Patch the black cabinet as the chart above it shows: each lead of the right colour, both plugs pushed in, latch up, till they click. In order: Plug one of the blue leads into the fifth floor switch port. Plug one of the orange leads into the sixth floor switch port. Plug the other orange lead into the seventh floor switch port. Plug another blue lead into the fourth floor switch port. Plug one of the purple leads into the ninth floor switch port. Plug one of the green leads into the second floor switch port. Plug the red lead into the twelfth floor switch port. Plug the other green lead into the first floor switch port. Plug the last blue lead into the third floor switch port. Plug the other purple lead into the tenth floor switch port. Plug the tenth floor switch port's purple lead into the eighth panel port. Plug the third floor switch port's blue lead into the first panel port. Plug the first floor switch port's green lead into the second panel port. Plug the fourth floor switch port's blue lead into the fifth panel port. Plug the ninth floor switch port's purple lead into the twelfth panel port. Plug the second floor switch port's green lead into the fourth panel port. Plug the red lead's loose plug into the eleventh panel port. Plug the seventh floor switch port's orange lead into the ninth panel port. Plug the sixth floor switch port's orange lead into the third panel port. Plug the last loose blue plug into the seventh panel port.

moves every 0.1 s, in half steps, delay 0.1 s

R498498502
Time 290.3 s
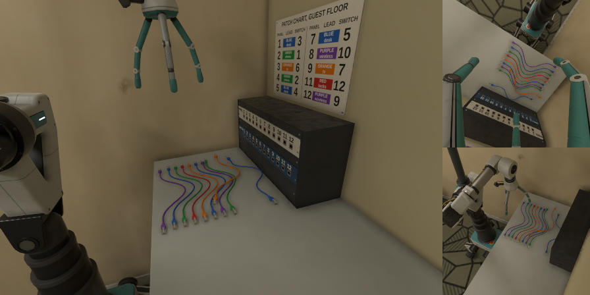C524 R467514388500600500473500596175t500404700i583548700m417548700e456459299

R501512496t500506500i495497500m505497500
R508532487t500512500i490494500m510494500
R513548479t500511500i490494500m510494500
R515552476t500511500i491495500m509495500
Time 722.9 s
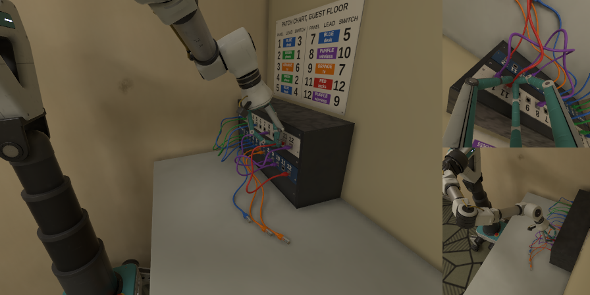C524 R536564399538591518458500591001t500485697i503498698m497500699e469462311

hold
hold
hold
Rt500486500i502505501m497503500
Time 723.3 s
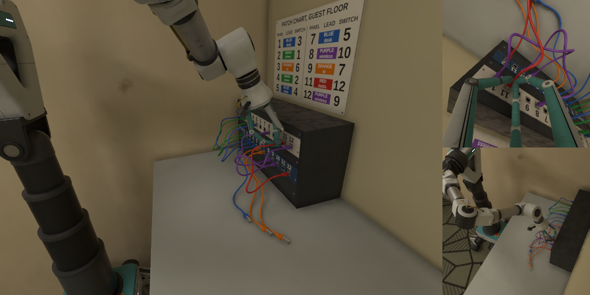C524 R536564399538591518458500591001t500485697i503498698m497500699e468462310

hold
Rt500486500m498503500
Rt500493501
Rt500499502
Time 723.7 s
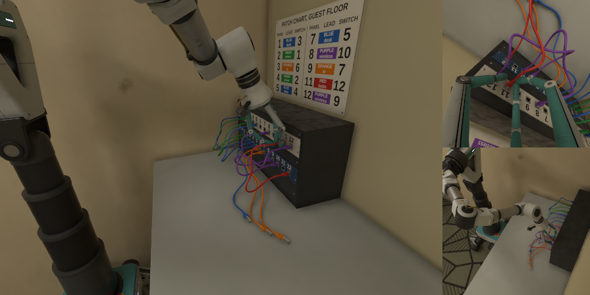C524 R536563398538590518458500591016t500471697i505503700m494503700e468462310

Rt500502503
Rt500503504
Rt500504503
Rt500502500
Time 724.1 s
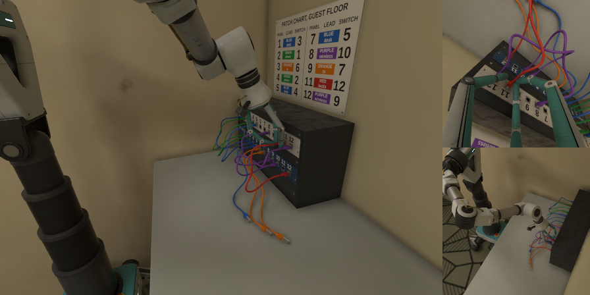C524 R536563398538591518458500591014t500473701i506503700m494503700e468462310

Rt500499498
Rt500497498
Rt500497499
Rt500498500
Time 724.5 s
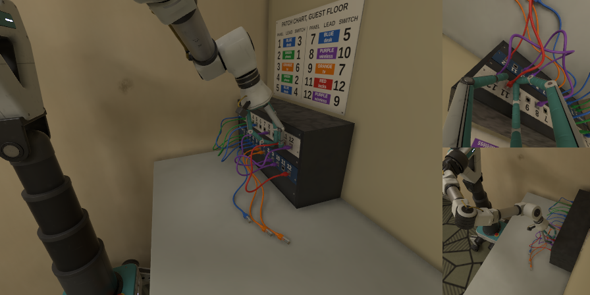C524 R536564398538591518458500591015t500472699i506503700m494503700e468462310

hold
R490488501t500498500
R478472499t500497500
R467456490500506502500t500498500
R465450475499514504500t500501500
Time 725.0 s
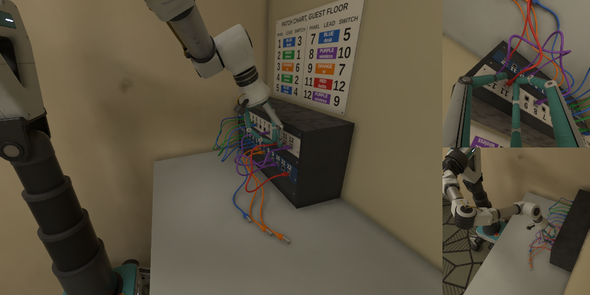C524 R534560398538591518458500591017t500470699i506503700m494503700e467460308

R473458460499526506500
R488474450499534506500
R500490441499542508500e492492483
R508496439499544508500e494492487
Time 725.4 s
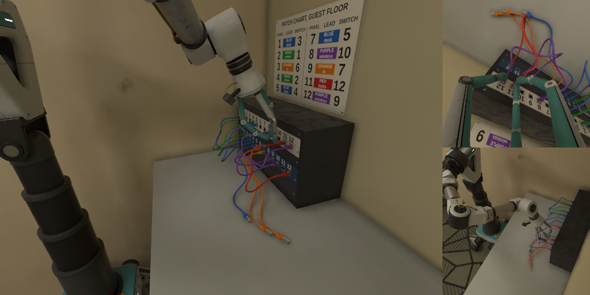C524 R531555391538592512472499596016t500471699i506503700m494503700e466458304

R510498437501546508500e494494487
R510500437501546508500
R511502435501546508500
R511502435501544508500
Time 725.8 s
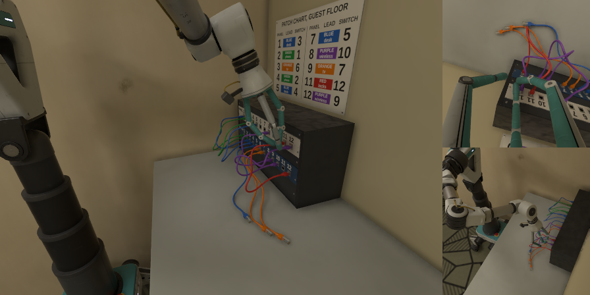C524 R533556378535594502502497600016t500471699i506503700m494503700e464457301

R511508435503544508500
R511518435503546508500
R511538435505546509500
R510562437505544507500e501532492
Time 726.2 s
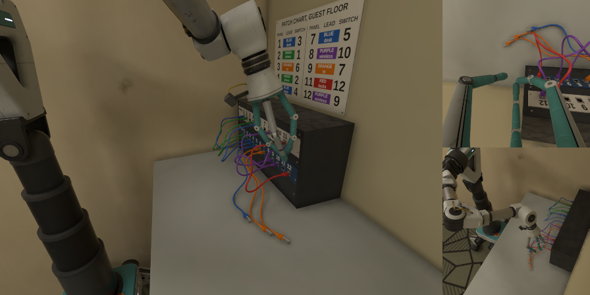C524 R535559366529596495528496596016t500471699i506503700m494503700e463459299

R510586437505542507500e504538499
R510602439503542506500
R510610441503540504500
R509612447503538504500
